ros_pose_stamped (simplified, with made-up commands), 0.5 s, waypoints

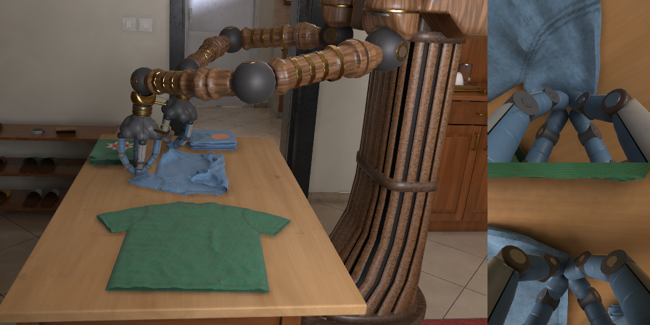R 695 -130 42, 19 -3 -98, -66 -74 -10, 4, tips 0 -14 175, 7 -2 171, 0 10 173, -11 1 173. L 800 125 38, 9 -1 -100, -19 98 -3, 7, tips 0 13 179, 13 0 180, 0 -14 179, -14 0 179. Base. Camera 661 1616 584, -13 -94 -33, -99 11 5
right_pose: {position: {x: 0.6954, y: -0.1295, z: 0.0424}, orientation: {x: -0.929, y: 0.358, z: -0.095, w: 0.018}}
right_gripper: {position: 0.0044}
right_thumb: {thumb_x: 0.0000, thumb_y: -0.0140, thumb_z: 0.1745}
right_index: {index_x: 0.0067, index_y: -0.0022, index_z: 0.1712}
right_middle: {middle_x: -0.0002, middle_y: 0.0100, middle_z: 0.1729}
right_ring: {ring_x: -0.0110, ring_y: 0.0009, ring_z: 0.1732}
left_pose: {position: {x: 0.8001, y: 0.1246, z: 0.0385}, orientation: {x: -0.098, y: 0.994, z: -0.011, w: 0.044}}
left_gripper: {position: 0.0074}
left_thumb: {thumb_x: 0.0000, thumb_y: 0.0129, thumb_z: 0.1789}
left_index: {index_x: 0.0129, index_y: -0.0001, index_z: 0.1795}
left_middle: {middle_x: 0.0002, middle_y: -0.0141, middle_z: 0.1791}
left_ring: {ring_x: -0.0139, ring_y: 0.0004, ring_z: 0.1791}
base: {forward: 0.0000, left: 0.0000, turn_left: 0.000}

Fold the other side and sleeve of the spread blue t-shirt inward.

right_pose: {position: {x: 0.6952, y: -0.1304, z: 0.0417}, orientation: {x: -0.929, y: 0.357, z: -0.096, w: 0.018}}
right_gripper: {position: 0.0000}
right_thumb: {thumb_x: 0.0000, thumb_y: -0.0012, thumb_z: 0.1663}
right_index: {index_x: -0.0101, index_y: -0.0002, index_z: 0.1591}
right_middle: {middle_x: -0.0002, middle_y: -0.0092, middle_z: 0.1592}
right_ring: {ring_x: 0.0080, ring_y: -0.0003, ring_z: 0.1600}
left_pose: {position: {x: 0.8001, y: 0.1246, z: 0.0405}, orientation: {x: -0.097, y: 0.994, z: -0.011, w: 0.040}}
left_gripper: {position: 0.0127}
left_thumb: {thumb_x: 0.0000, thumb_y: 0.0142, thumb_z: 0.1789}
left_index: {index_x: 0.0142, index_y: -0.0003, index_z: 0.1792}
left_middle: {middle_x: 0.0000, middle_y: -0.0141, middle_z: 0.1790}
left_ring: {ring_x: -0.0139, ring_y: 0.0000, ring_z: 0.1790}
base: {forward: 0.0000, left: -0.0003, turn_left: 0.000}
